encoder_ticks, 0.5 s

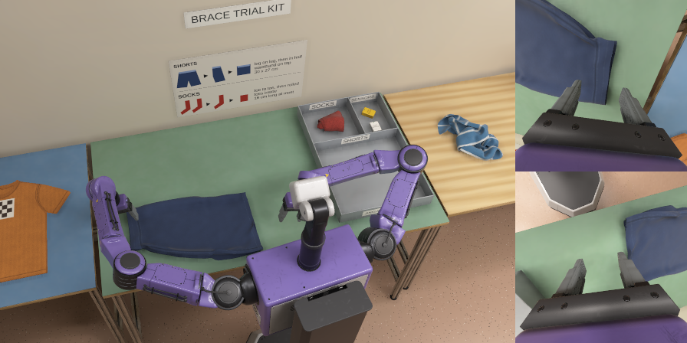R joints 126 48 66 136 88 73 -109, 339 -73 132, 4 24 -97, 16 96 25, 59. L joints 115 64 57 68 -33 -102 20, 545 484 110, 0 -20 -98, 19 96 -20, 70. Torso joints 674. Base. Camera -582 402 1770, 56 -21 -80, -34 -94 1
3478,2591,2799,3598,3053,2877,804,59,3356,2779,2697,2819,1677,884,2274,70,674,0,0,2048

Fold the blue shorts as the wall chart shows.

3479,2608,2790,3593,3063,2890,737,59,3345,2746,2685,2779,1701,874,2311,70,674,0,0,2048
